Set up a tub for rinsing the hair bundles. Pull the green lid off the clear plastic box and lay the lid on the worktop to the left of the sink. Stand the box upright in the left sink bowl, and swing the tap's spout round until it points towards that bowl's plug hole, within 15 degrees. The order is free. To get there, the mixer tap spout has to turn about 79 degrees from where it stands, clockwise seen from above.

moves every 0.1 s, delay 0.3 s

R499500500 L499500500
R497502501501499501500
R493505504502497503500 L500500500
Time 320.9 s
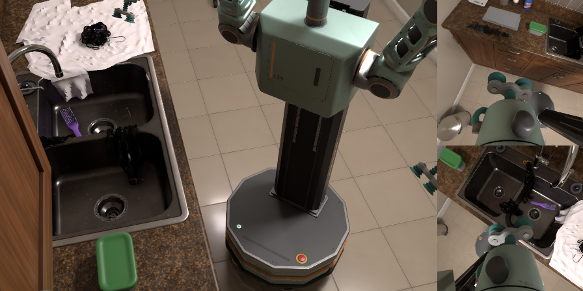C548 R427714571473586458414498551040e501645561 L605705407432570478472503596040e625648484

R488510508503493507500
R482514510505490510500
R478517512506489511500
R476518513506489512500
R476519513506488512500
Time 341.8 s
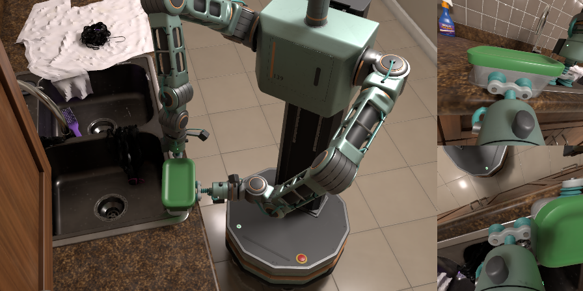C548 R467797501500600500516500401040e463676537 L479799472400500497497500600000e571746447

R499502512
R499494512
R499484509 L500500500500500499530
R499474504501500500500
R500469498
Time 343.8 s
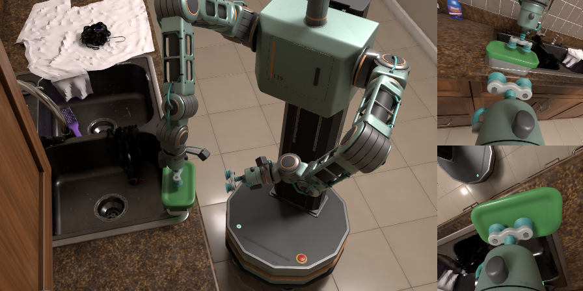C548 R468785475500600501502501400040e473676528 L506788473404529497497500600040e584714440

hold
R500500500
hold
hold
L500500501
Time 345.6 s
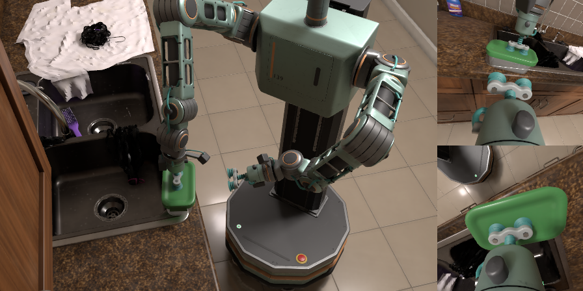C548 R468788474500600500501500400000e472678527 L507787473405531497497500600040e585711440

R502477485500498500500
R504481470500496500500
R505490455500495500500
R507499446499494500500
R508504441497493499500
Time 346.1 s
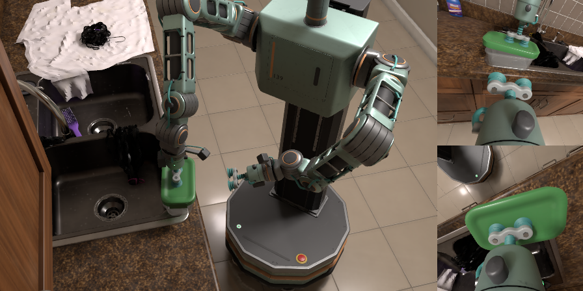C548 R468780471500600500503500400000e474675528 L507787474405531497497500600040e584711440

R509514432491492498500
R498505492501500500500 L499504492
R496512514
R491508506
R496504503
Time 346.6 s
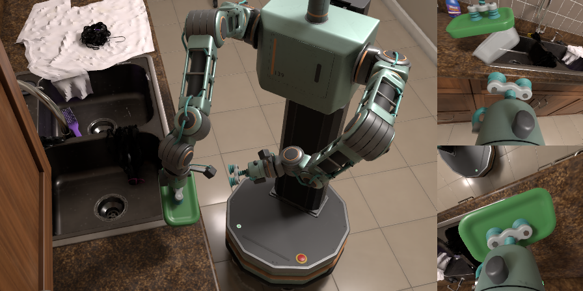C548 R471771448494599509512510401000e490686512 L508786476405531497497501600040e584711440

hold
R495505503
hold
hold
hold
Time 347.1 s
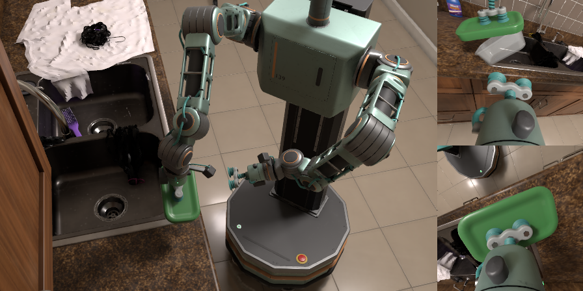C548 R470773454497599512509512401000e487683515 L507787474405531497497500600040e583710441

R504501497498499499500
L499500499
hold
hold
hold
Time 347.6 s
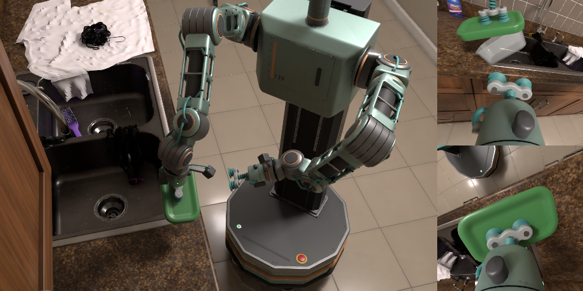C548 R470773453496599512509513401000e488683515 L508787473405531497497500600040e584711440

hold
hold
hold
hold
hold
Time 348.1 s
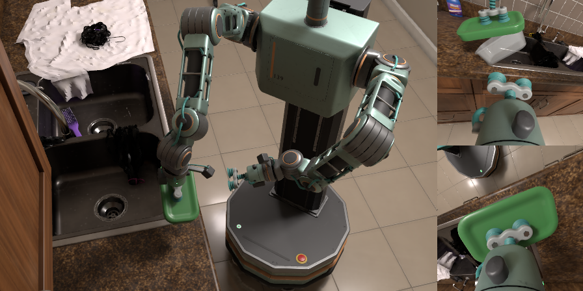C548 R470773453496599512509513401000e488683515 L507787473405531497497500600040e584711440

hold
R499502505498499498500
R497501511498498497500
R496500514497498497500
R497499515497499497500
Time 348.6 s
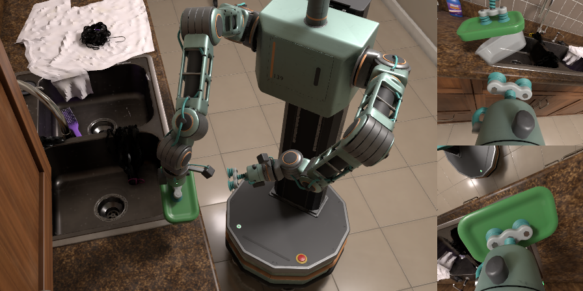C548 R470773454496599512509513401000e488683515 L507787473405531497497500600040e584711440

R498501515496500497500
R498502514494501498500
R498505514492502497500
R498505514491503497500
R498506514490503497500
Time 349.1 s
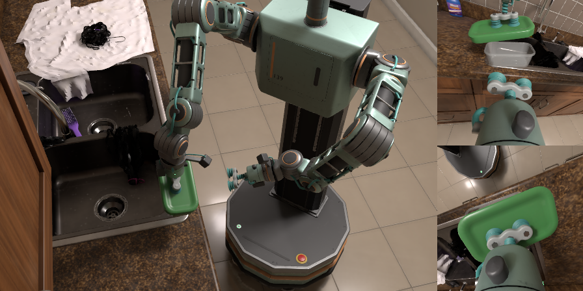C548 R468774461499600508512508401000e483678521 L507787473405531497497500600040e584711441

R499507513490502497500
R500508512491502498500
R500508511491502498500
R500509510491502497500
R500509510491502497500
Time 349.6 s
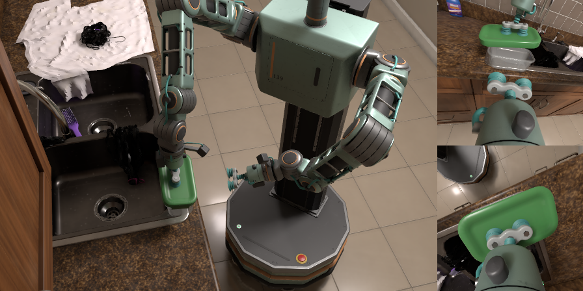C548 R468777468502600492508492401000e473674530 L507787473405531497497500600040e584711441

R499509509492501498500
R500508507493501498500
R500508506494501498500
R500507506495501499500
R500504504
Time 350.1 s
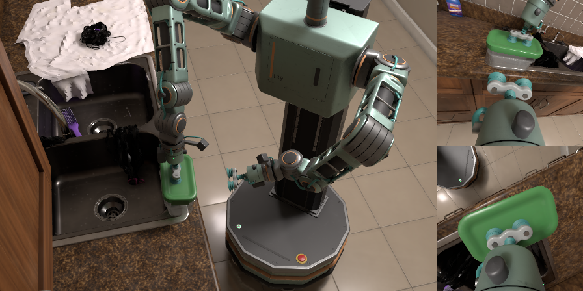C548 R468782473503598479504479402000e466673537 L507787473405531497497500600040e584711440

hold
hold
hold
R500490500
R500480499
R500474495
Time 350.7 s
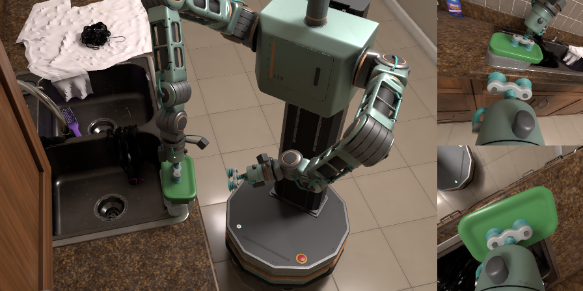C548 R468784475503597474503474403000e463674539 L507787473405531497497500600040e584711441

R501475489499499498500
R503485473500498496500
R504496457500497495500
R504502448500497495500
R504502446499497495500
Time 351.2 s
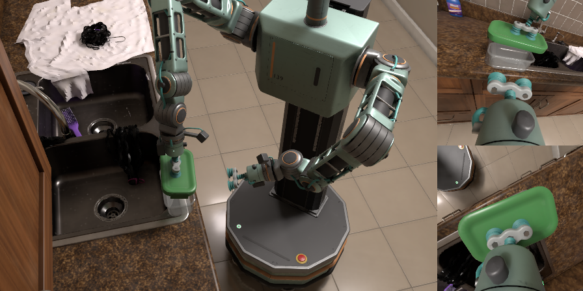C548 R468775473503597474503474403000e465670542 L507787474405531497497500600040e584711441

R505502447499497495500
R505501448499497495500
R505502448499497495500
R504504448499497495500
R503512454499498496500
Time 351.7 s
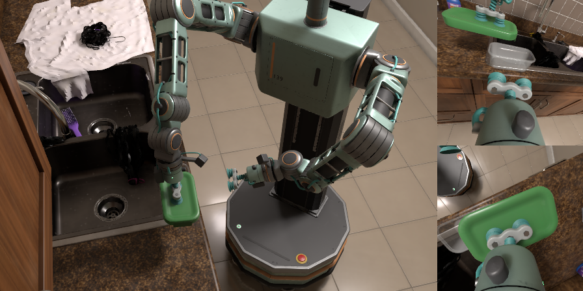C548 R470774447512597477506477403000e470681526 L507787473405531497497500600040e584711441

R502521464499499497500
R502530480
R501537493498500498500
R499538499
R498535500
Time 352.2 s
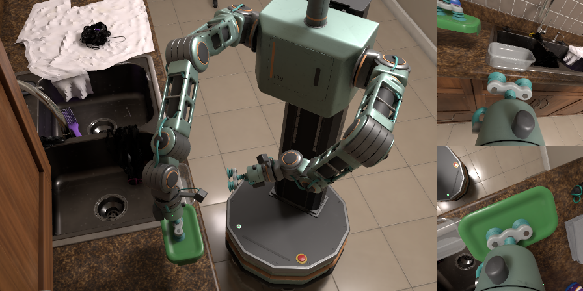C548 R472779422519596480509478403000e480704508 L507787473405531497497500600040e584711441

R499527500
R500518500
R501512500
R500509500
R500506500
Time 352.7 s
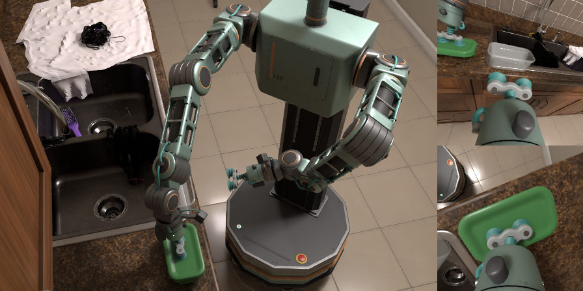C548 R472797420520596480509477403000e480718504 L507787473405531497497500600040e584711441

hold
R500501500
hold
R500501500500500500530
hold
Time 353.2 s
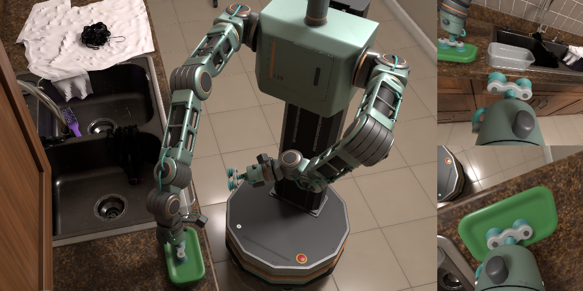C548 R472801420520596480509477403000e481721504 L507787473405531497497500600040e584711441

hold
hold
hold
R499500500
R499498500
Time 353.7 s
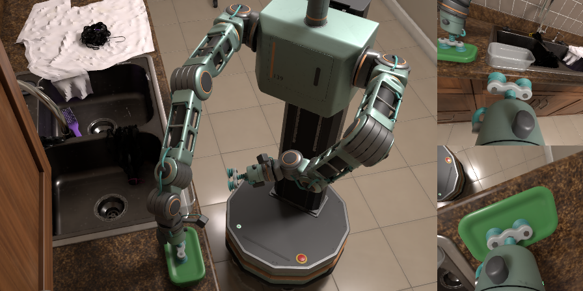C548 R473801420519596480509478403040e481721504 L507787473405531497497500600040e584711441

R499489500
R500477500
R500463502
R499456507501499501500
R497465524503498503500
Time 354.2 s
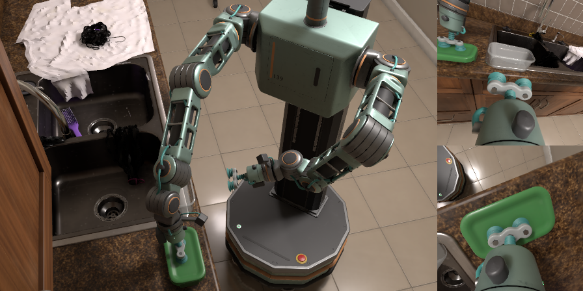C548 R472797420520596480509478403040e480720504 L507787473405531497497500600040e584711441

R495480541505498505500
R493491551507498506500
R492498554508497507500
R492501555508497507500
R493501554507497507500
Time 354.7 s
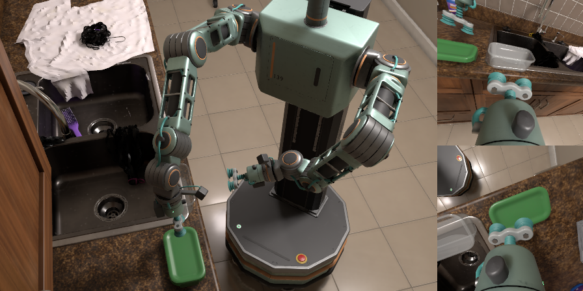C548 R471781433515598484512482402040e477699511 L507787473405531497497500600040e584711440

R494502553507497507500
R493504550507498506500
R494507539
R496508525502499501500
R498506513
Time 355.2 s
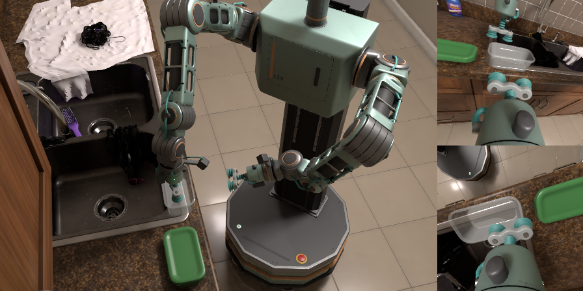C548 R468782461502600497519496402040e476680522 L507787473405531497497500600040e584711440

hold
hold
hold
R500511500
R500523501501500501500
